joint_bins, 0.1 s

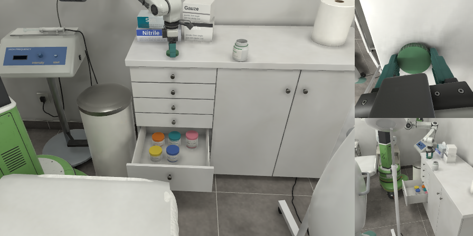R joints -38 90 115 128 106 71 -52, 727 -112 586, 0 0 -100, 65 76 0, 59. Torso joints 443. Camera -226 -1072 1205, 57 56 -61, 69 -72 -1

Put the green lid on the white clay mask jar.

128 130 123 129 123 131 116 134 128
